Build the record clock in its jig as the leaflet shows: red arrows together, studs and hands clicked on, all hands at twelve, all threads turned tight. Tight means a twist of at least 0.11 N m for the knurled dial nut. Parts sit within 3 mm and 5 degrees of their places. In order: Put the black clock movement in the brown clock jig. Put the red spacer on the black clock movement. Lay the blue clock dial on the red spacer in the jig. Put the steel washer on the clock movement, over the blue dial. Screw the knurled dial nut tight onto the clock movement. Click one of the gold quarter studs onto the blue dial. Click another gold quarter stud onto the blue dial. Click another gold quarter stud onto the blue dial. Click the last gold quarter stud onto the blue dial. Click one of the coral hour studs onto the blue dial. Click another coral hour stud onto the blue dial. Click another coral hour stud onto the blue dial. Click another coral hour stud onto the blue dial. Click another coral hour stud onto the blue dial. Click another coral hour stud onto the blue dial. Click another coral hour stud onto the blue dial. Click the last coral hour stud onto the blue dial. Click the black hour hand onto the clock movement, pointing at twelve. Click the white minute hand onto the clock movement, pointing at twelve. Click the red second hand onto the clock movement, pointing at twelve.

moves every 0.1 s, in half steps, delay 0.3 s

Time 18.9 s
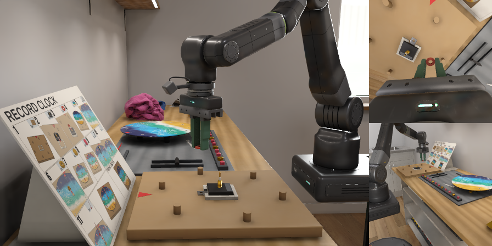C511 R510556459500600501439499580022e582457501

R513530481
R502522499
R501506502
hold
hold
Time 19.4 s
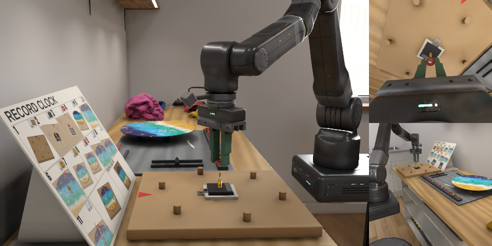C511 R518561444500600500439500580022e585459493

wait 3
R501498504
hold
hold
R503498503
hold
R503506503
R504520502
R503532500
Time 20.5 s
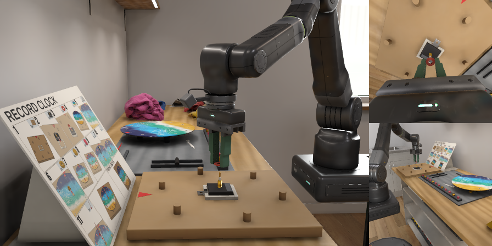C511 R518561444500600500439500580022e585459493

R501538502
R503534503
R503522503
R501516502
R501520502
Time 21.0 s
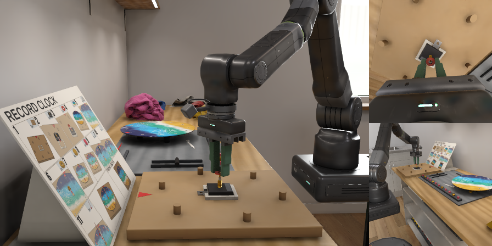C511 R519568444500600500439500580022e583461491

R501518502
R501508502
hold
hold
R501498502500500500512
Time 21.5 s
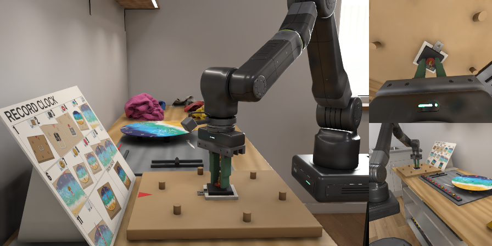C511 R519574444500600500439500580022e581463489

hold
hold
hold
hold
hold
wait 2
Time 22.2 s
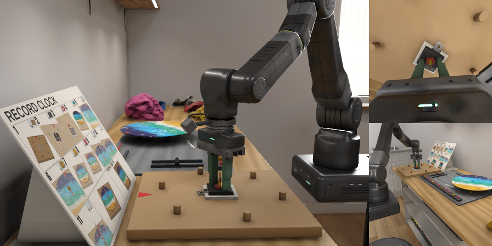C511 R519574444500600500439500580034e581464489

R501480502
R503460503498500501494
R503442510498502501500
R502438524498506504500
R498454558493512511500
R499478594490518519500
R497488611488522520500
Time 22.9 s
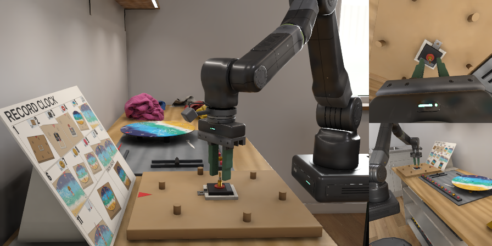C511 R519567445500600500440500580028e584460492

R497490611488522520500
R497490611489524522500
R498488612489524522500
R498488612489522522500
R497490611488522520500
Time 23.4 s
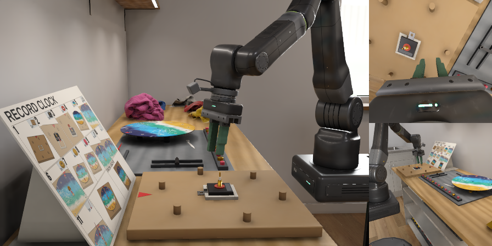C511 R517560469484598491454500589028e593449510

R497490601490520519500
R498490587491518518500
R499492565493514513500
R500496544496510508500
R499498521
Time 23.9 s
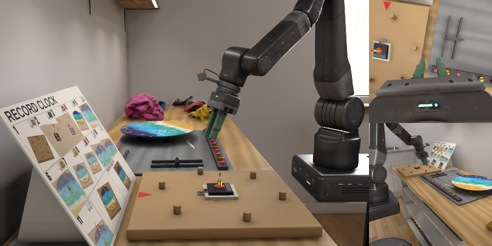C511 R516557498463592486474504596028e604442526

hold
hold
hold
hold
hold
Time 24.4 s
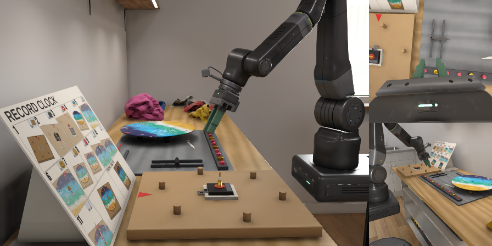C511 R516556509455588486481506598028e608441530

R500500500
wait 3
R498500501498500501500
R488500504497502505500
R472502510493506511500
R454502517490508519500
R439500524486510524500
R431498530481512528500
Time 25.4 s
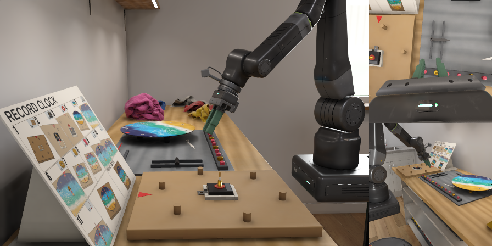C511 R515556509454587485481507598028e607441530

R429496537480512532500
R432492543481512534500
R440488546481510531500
R453486543481508528500
R465486536485508525500
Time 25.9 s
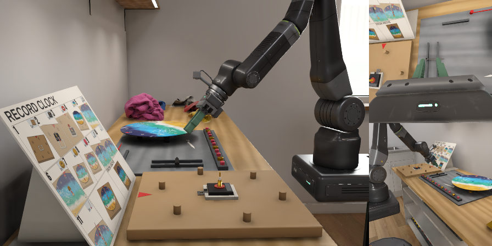C511 R498557515434572479488518598028e596444530

R477488526490506519500
R490494516495502509500
hold
hold
hold
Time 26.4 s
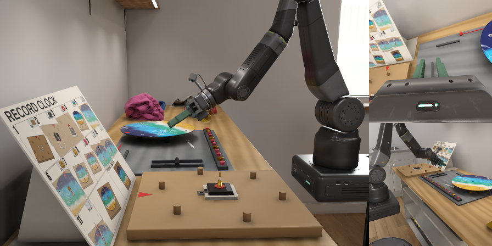C511 R486554525417551475490530595028e585448532

hold
R504500517494502499500
R509502539489502496500
R516504564482502494500
R520506582477502493500
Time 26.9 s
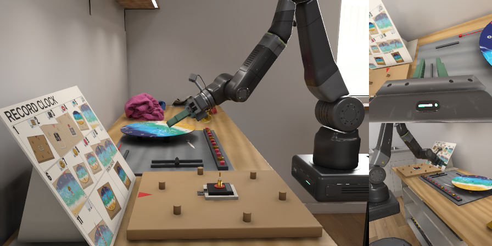C511 R485554526417549475490531595028e584448533

R524508596472502491500
R526510605468504490500
R526510608467504488500
R524508606468502490500
R526508608468502490500
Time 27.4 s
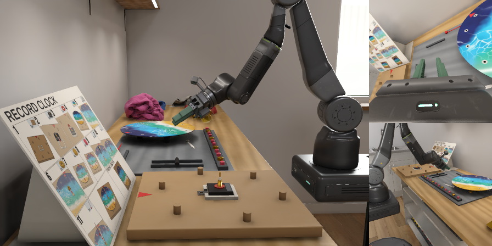C511 R490555548420549467495550586028e582449546

R526508608468504490500
R524508606468504490500
R524508606468502490500
R524508609468502490500
R523508608468504490500
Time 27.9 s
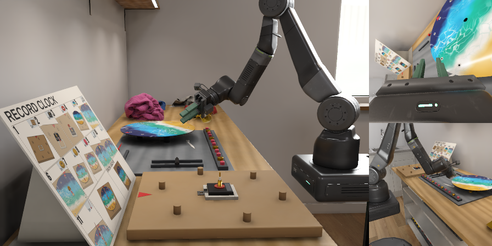C511 R496558578423545455505575566028e580455572

R524506606468504490500
R524506606468504490500
R524506606470504488500
R522508600471502490500
R514522574477502493500
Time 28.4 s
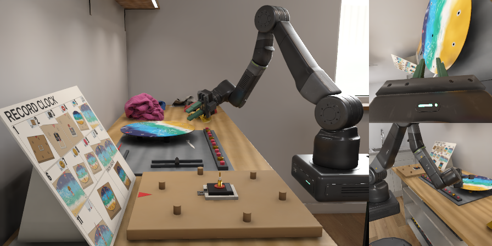C511 R503561612426537443517591537028e584469601

R501536543486502496500
R489534509493502498500
R484524490
R489512486
hold
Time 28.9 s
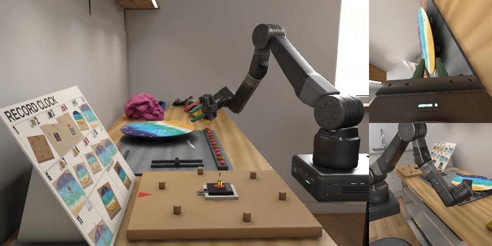C511 R506567629428531438523595520028e584481614

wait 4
R500498497
hold
hold
hold
R489502486
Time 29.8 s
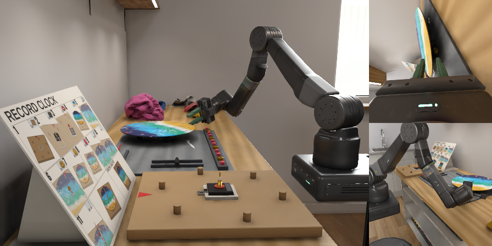C511 R504569627427531438523595520028e582483615

R477508475
R469514468
R469514471
R474510475
R482506481
R491502489
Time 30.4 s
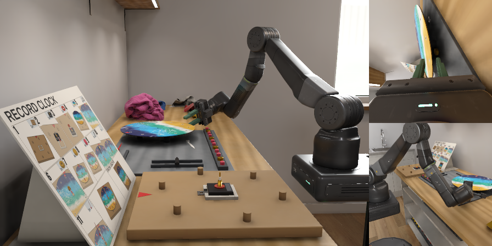C511 R499571623427531438523595520028e578484613

hold
hold
R502498499500500500472
hold
hold
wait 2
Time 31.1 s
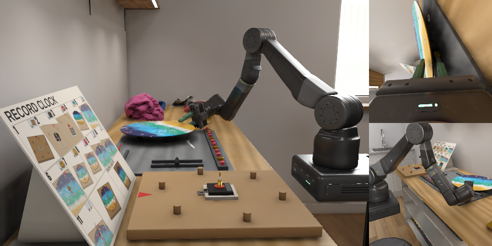C511 R494573619427531438524595520028e575485611

hold
hold
hold
hold
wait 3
R500488497498500501500
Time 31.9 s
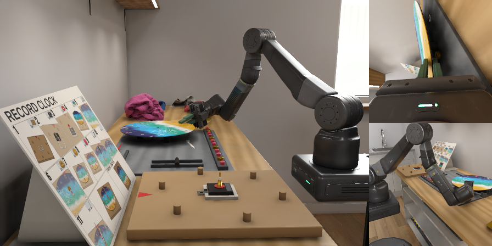C511 R494573619427529438522596519012e575485611

R500472497493500508500
R500460497489500512500
R500452497485500517500
R503448495482500519500
R506448488482500519500
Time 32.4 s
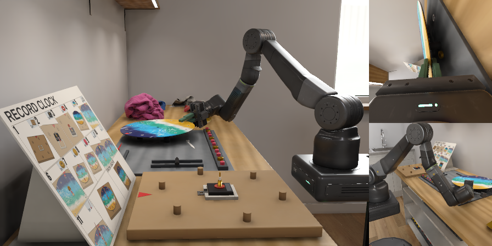C511 R494569619426521437516598514007e575486612

R511462460489504514500
R517482429493508508500
R523492404497510503500
R526496389497508503500
R528498382498508501500
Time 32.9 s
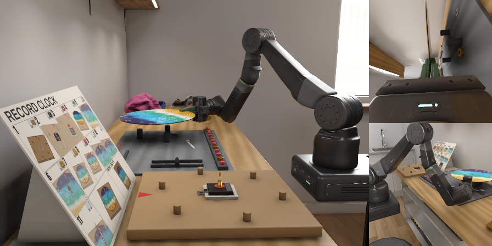C511 R495558615423502436501600501003e574484610

R530498381498508501500
R530498381500508503500
R528498382500508503500
R528498382498510501500
R531498382498508501500
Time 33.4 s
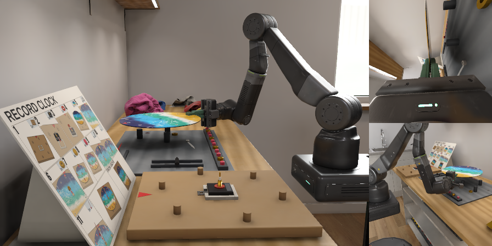C511 R502557585417501445501600500003e571472594

R532498381498508504500
R532498384498508504500
R530500388498508501500
R531498395498508501500
R530498401500508503500
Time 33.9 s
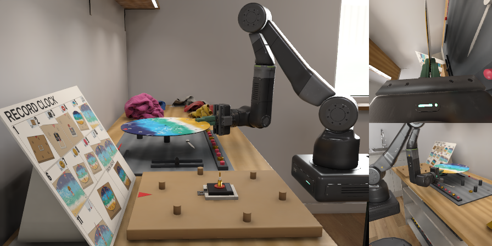C511 R510558553411500454500600500003e560468570

R531498405500506503500
R530498406498506501500
R531498408498506501500
R532498407500506503500
R536498404500508503500
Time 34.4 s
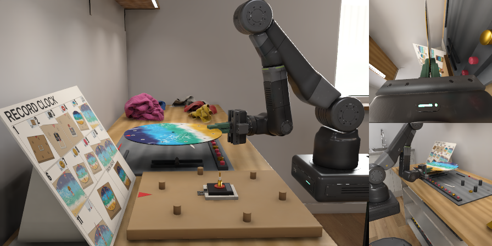C511 R519558522407500464500600500003e554471517

R537496400500508503500
R541496395498508504500
R544496392497508503500
R546498391498508501500
R547496393500508503500
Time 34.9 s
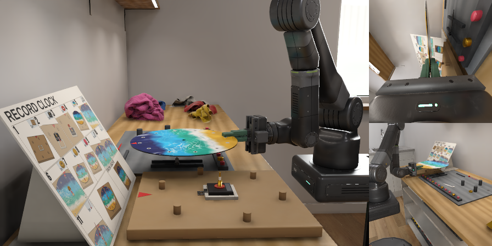C511 R529558496404500473500600501003e581469481

R546496391500508503500
R546496391498508501500
R544498395498508501500
R540498403500508503500
R529508430500506503500
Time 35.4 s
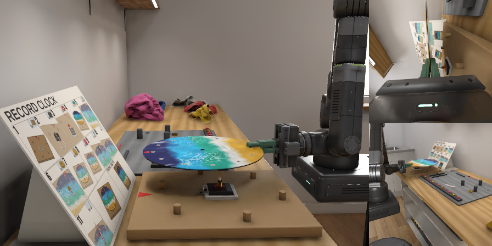C511 R542558465401500483500600500003e608464473

R512524470
R501526494
R498514501
hold
hold
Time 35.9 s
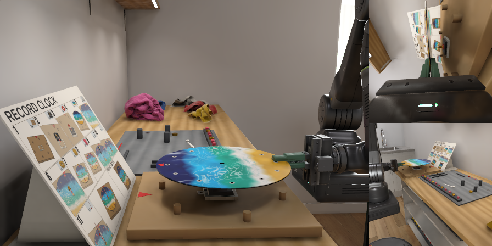C511 R550562447401501489501600500003e615469466

R500496503500502503500
hold
R497504503
R492516506498502504500
R492522506
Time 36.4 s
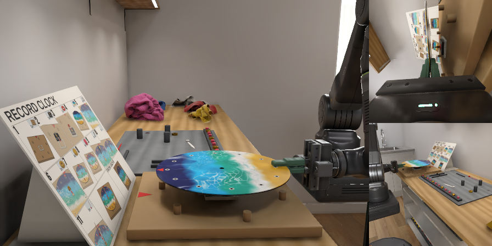C511 R550563447401500489500600500003e614469465

R498524504500502503500
R501518504
R500508503
hold
hold
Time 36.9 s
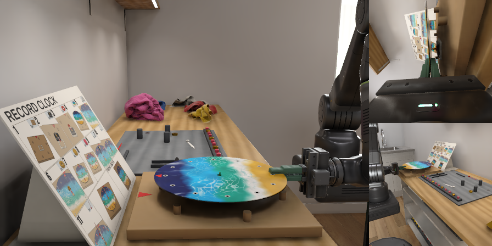C511 R548568447400499491500600500003e613474461

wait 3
R501496504
hold
R500498503
hold
hold
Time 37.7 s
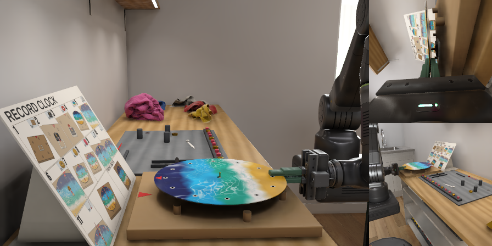C511 R548569448400500491500600500003e613475460

R501502502
R502506499501500502500
R500508500
R500512500
R500516500
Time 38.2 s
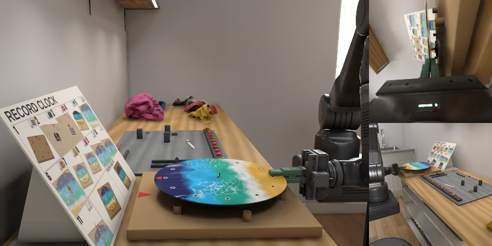C511 R548569448400499491499600500003e613476460

R500518500
R498516501
hold
hold
hold
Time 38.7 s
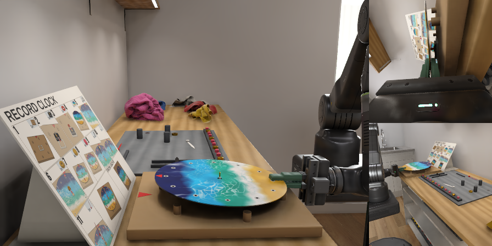C511 R549572447400496491496600500004e612480456

R500498503
R500490503
R500486503
R498488501
R498492501
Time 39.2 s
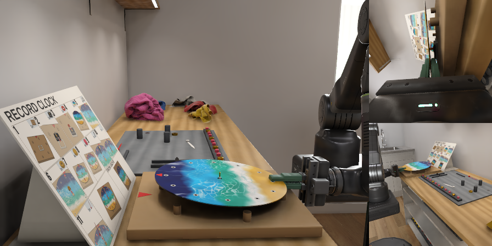C511 R549572447401496491496600500004e612480456

hold
R501496502
hold
hold
hold
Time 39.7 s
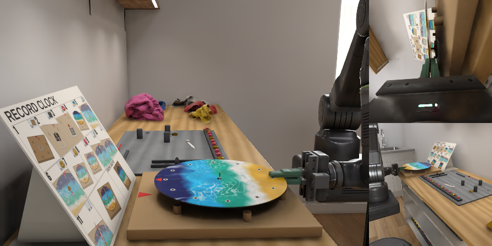C511 R548570447400500490500600500003e613476459

hold
R500500500
R500502500
R500506503
R500508503
R501512502
R501512502
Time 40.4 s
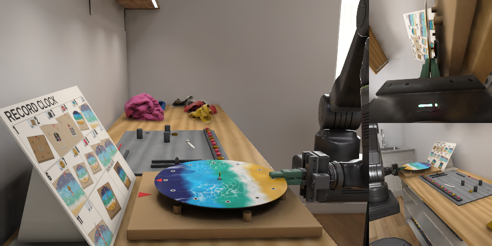C511 R549570447400500491500600500003e613476459

hold
R500500503
hold
hold
R498498501500500500510
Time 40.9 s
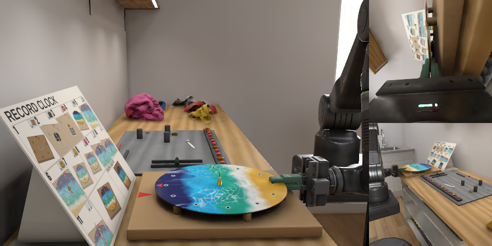C511 R549573447400500491500600500003e612479457

R498498501500500500508
hold
hold
R501498502
hold
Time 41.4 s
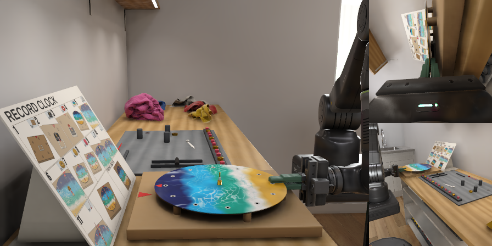C511 R548573447400500490500600500003e612479457

hold
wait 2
R521500504
R543498506
R558494507
R558482507
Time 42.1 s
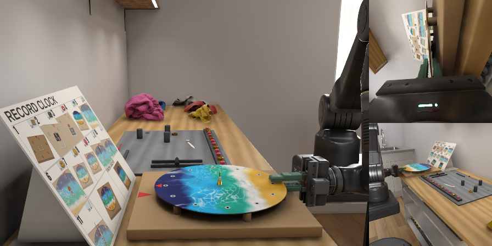C511 R549573447400500490500600500011e612479457

R533448509
R500422516502498499500
R454434535508494494500
R419462553517488489500
R404480562521486485500
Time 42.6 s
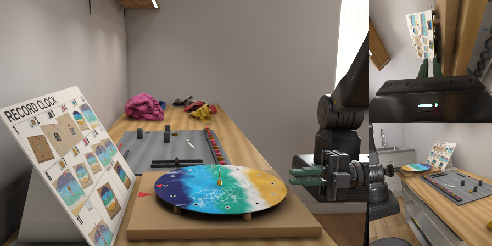C511 R561568449400500490500600500011e622473460

R400486568521486485500
R399490569521486485500
R399490569521486485500
R399490569521486485500
R400490571521486485500
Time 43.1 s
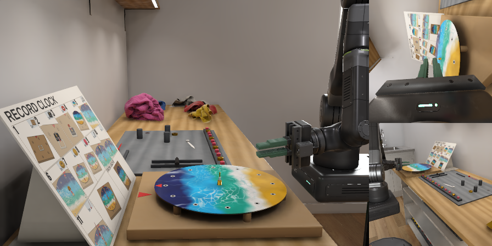C511 R541557462403512481509598516011e608456483

R400490571521486485500
R402490569520486486500
R406490566520486486500
R415492561518488488500
R435492547514492491500
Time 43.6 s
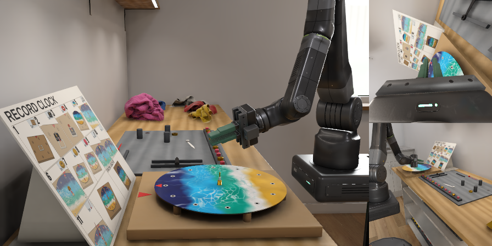C511 R512554481409530472519591537011e596448508

R458494531509494492500
R480496516
hold
hold
hold
